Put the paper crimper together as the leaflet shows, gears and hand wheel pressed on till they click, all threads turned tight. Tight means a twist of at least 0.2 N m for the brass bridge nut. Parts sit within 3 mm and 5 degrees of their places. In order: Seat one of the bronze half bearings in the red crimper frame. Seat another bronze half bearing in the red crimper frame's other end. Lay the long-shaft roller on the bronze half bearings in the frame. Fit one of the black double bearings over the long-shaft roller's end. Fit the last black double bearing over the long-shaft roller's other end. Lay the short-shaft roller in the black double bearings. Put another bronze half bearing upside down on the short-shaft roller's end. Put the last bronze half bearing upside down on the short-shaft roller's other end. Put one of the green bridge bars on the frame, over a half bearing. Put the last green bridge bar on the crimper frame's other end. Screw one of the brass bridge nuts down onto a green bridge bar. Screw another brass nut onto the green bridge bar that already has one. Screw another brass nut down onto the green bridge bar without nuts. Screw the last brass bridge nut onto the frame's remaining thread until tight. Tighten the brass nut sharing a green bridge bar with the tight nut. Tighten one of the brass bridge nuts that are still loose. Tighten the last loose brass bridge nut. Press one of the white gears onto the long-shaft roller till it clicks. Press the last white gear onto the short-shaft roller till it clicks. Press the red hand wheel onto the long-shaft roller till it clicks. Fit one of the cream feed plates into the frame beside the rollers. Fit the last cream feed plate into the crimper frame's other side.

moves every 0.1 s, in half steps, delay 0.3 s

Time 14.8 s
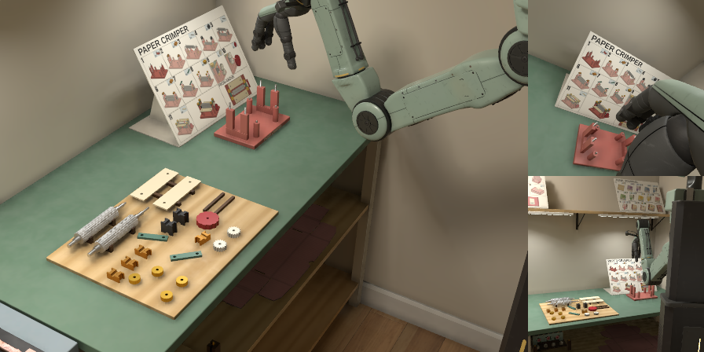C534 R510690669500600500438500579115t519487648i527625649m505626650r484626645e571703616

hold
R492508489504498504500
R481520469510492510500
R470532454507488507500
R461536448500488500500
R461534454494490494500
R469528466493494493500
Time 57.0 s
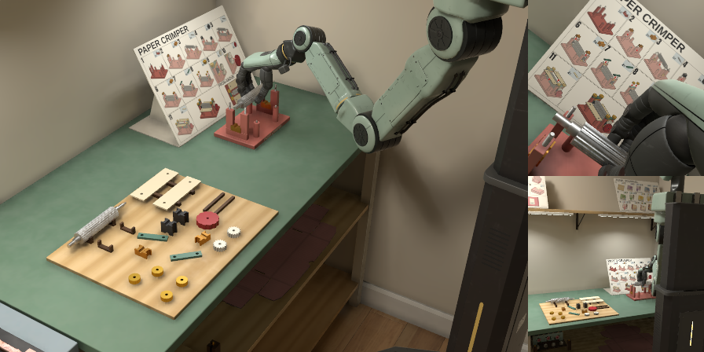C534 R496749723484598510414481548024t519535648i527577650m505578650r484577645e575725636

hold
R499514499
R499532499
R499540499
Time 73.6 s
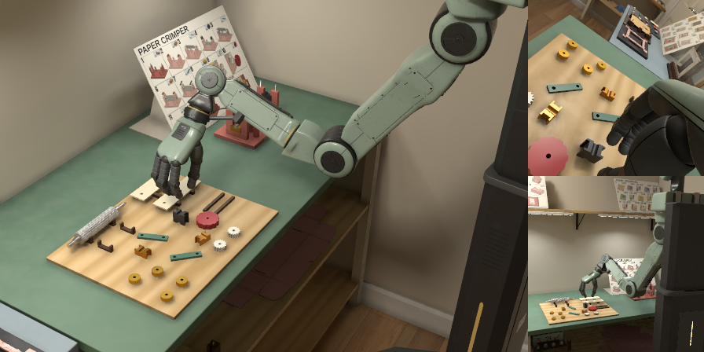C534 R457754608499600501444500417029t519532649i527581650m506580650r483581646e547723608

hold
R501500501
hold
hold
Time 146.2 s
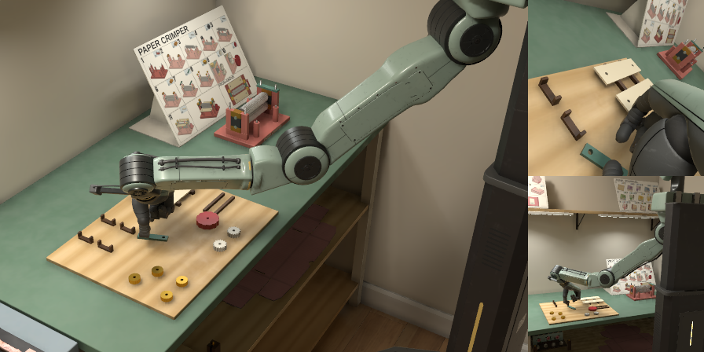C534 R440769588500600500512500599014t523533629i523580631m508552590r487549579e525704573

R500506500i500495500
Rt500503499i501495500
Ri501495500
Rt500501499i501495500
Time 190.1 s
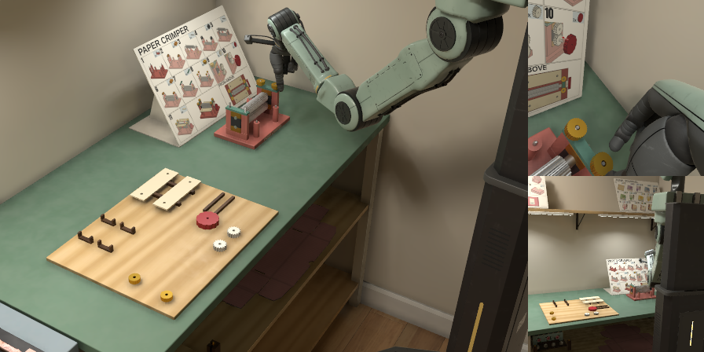C534 R514746743500600499514501599018t510528649i521577650m508553590r487548579e561712646

R525498471t500502500
R541498491t497499500i500499500
R550502488
R547504494i499492499
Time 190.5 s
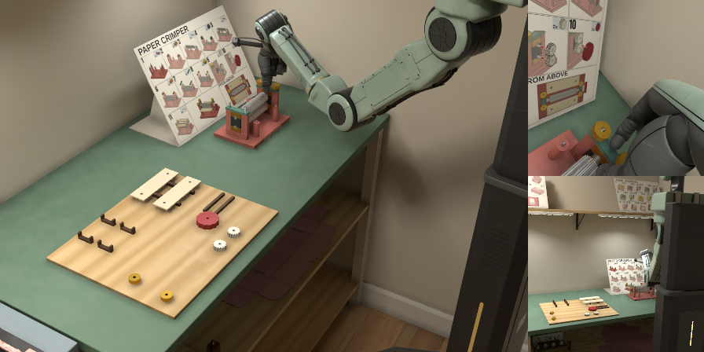C534 R509746737500600500514500599010t523536649i521579650m508553590r487548579e560716641

R531502529t499499500i500489499
R506498552
R478500529i500499500
R459502506i500502500
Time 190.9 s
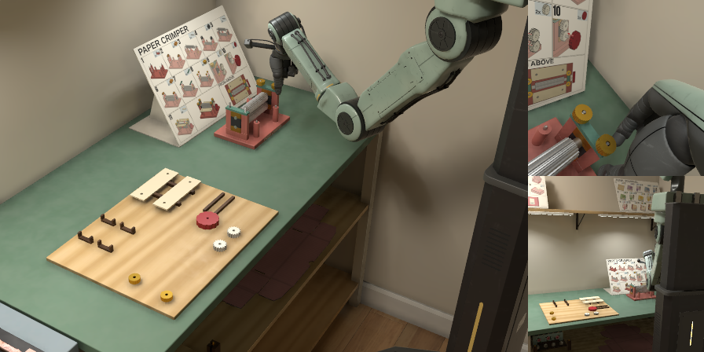C534 R517746736500600500514500599012t520535649i520581650m508553590r487548579e565719640

R452500508
R455498505t510506500
R468500473t511512499
R491502450t506509499
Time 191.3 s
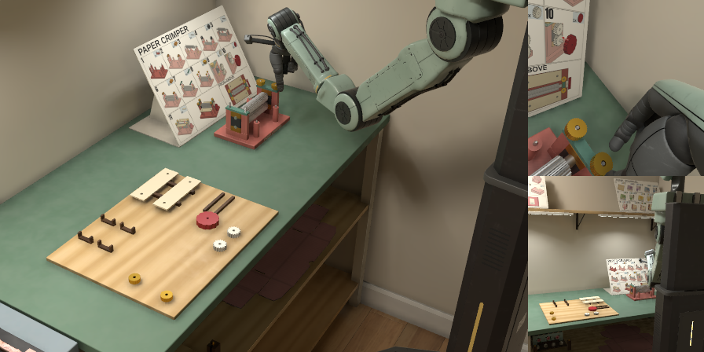C534 R514746743500600499514501599019t511527649i521577650m508553590r487548579e560712646

R523500469t500502500
R541498491t497499500
R547500488t497498500i500495499
R541502485i499491498
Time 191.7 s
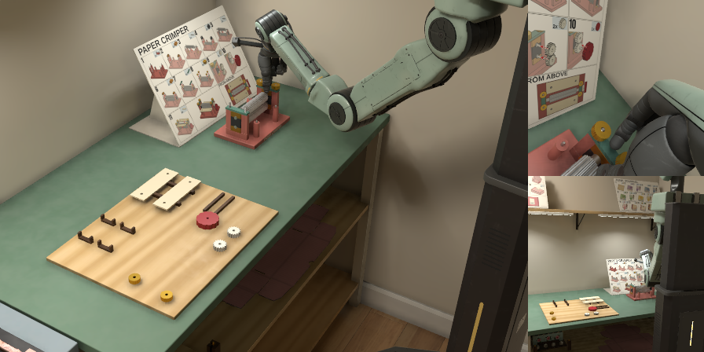C534 R509746738500600500514500599012t522536649i520581651m508553590r487548579e559715642

R524502505i500489498
R510498521
R504500518i500499500
Ri500502500
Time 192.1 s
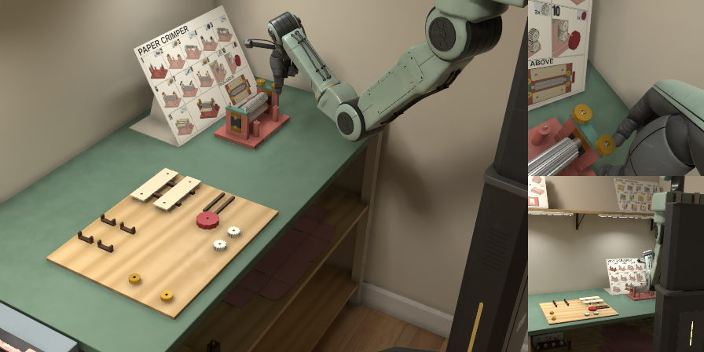C534 R517746736500600500514500599013t520535649i520581650m508553590r487548579e565719640

Ri500503501
hold
R499500499
R499502501
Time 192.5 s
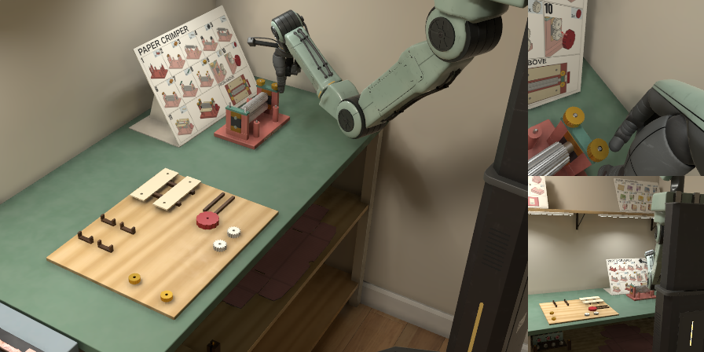C534 R519746739500600500514500599010t520535649i521576650m508553590r487548579e565718642

R501500516
R505500531
R487500521
R465498501
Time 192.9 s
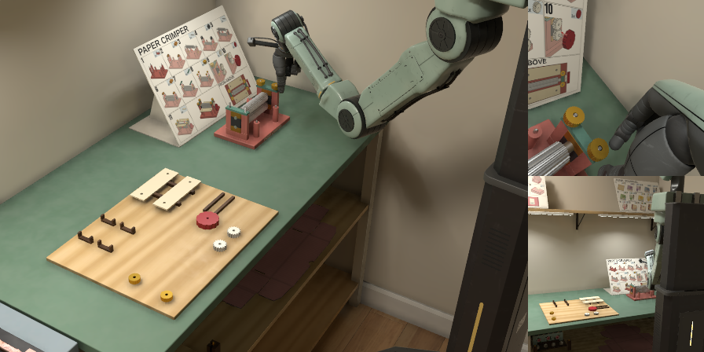C534 R518746739500600500514500599011t520535649i521578650m508553590r487548579e565718642

R453498501
R449498513t508502500
R459498492t511508500
R478500454t508512499
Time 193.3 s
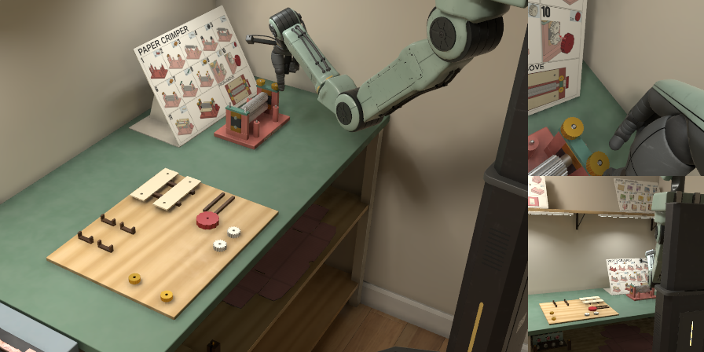C534 R517746743500600499514501599013t513533648i521578650m508553590r487548579e563714645

R508502453t502504500
R536496485t499500500
R544498494t497499500
R546504484t498499500i499492498
